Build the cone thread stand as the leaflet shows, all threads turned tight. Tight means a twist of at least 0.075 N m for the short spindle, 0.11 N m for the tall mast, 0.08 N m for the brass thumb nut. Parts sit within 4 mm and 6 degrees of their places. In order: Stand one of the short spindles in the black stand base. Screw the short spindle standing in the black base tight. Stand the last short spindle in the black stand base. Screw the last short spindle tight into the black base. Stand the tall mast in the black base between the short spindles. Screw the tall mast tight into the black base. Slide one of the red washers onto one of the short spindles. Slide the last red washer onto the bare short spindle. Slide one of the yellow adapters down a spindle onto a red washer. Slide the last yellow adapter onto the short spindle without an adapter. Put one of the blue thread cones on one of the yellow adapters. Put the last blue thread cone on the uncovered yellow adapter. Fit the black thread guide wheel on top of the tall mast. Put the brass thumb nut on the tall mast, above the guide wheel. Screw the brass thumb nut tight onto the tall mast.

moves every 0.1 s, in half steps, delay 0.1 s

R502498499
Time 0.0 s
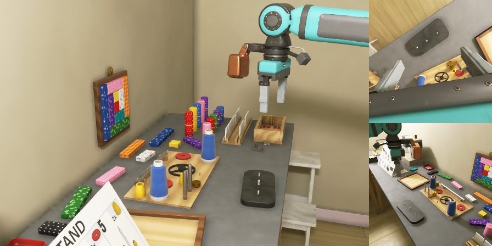C518 R562573510500600500443500418110

E510507
E535525
E565545
E584559
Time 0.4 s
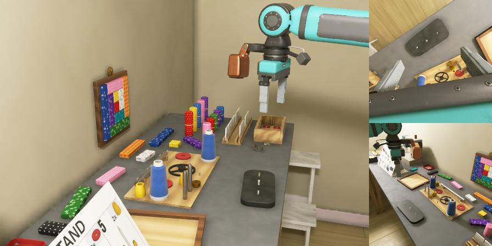C518 R562573510500600500443500418110

E581557
E557540
hold
hold
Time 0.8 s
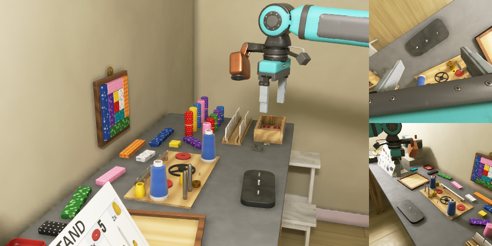C518 R562573510500600500443500418110

hold
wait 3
E499500
E483501
E455503
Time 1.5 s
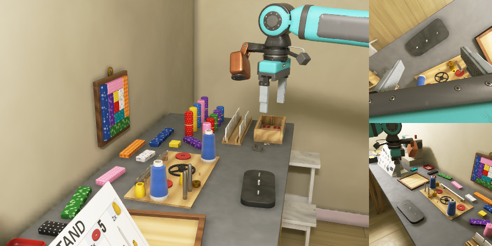C518 R562573510500600500443500418110

E423505
E403506
E403506
E424505
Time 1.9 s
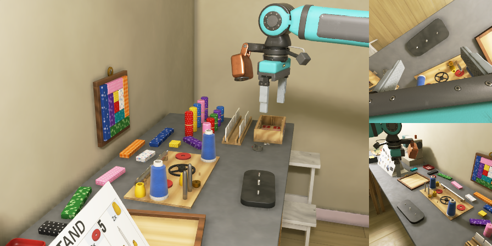C518 R562573510500600500443500418110

hold
hold
hold
hold
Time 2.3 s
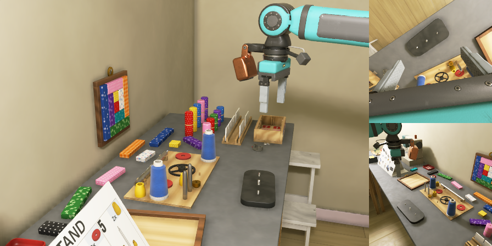C518 R562573510500600500443500418110

hold
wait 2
B502501500
B508505500
B518512500
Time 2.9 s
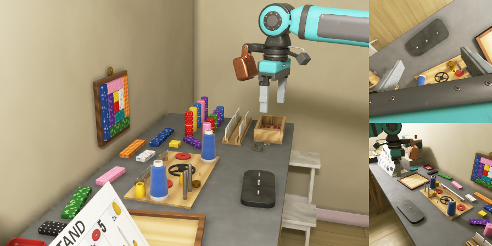C518 R562573510500600500443500418110

B529519500
B538525500
B545529500
B550532500
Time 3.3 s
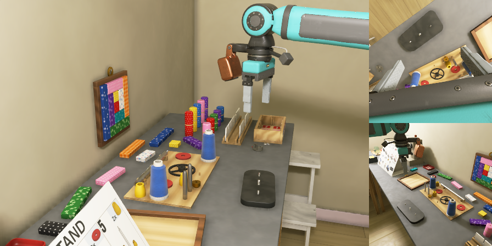C518 R549573511500600500443500418110

B554534500
B555535499
B555535499
B552533500
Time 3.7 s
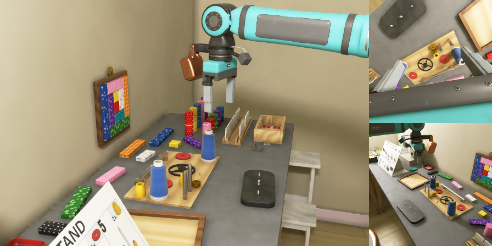C518 R522573512500600500443500418110

B547530500
B539526500
B531521500
B522514500
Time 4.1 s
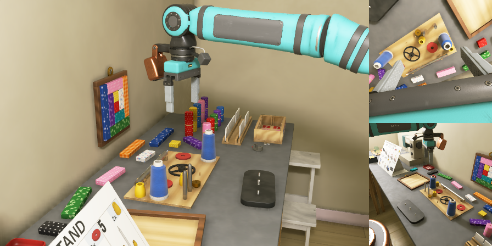C518 R498574512500600500443500418110

B512507500
hold
hold
hold
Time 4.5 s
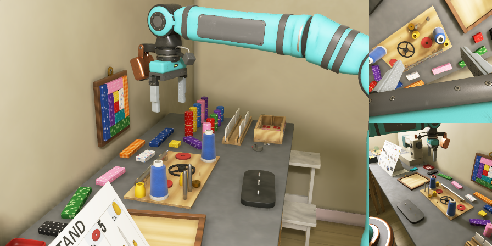C518 R491573513500600500443500418110

hold
hold
hold
hold
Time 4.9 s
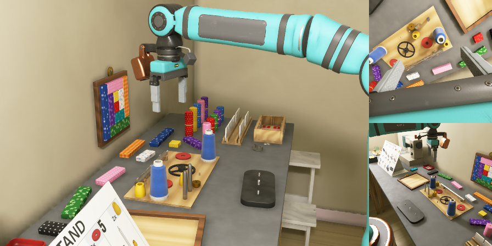C518 R491573513500600500443500418110

R513514501500488500460
R522530504500472500460
R531544506500446500460
R532548506500422500460
R531550505500402500467
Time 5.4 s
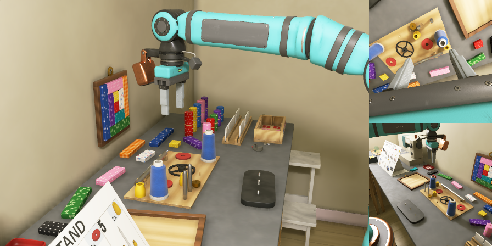C518 R494578513500600500455500410069

R529552505500392500500
R527552505500386500500
R528552506500386500500
R528550504500386500500
